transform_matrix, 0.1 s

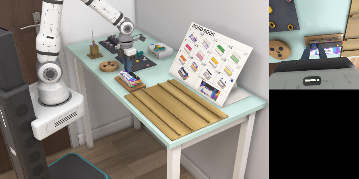R 388 -187 58, 0 0 -100, -29 -96 0, 28. Base. Camera -637 -1232 810, 61 60 -51, 68 -73 -4
matrix: 0.956 -0.293 0.004 0.388 -0.293 -0.956 0.004 -0.187 0.003 -0.005 -1.000 0.058; gripper: 0.028
base: 0.000 0.000 0.000

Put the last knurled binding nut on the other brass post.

matrix: 0.953 -0.303 0.002 0.388 -0.303 -0.953 0.001 -0.187 0.001 -0.001 -1.000 0.058; gripper: 0.033
base: 0.000 0.000 0.001
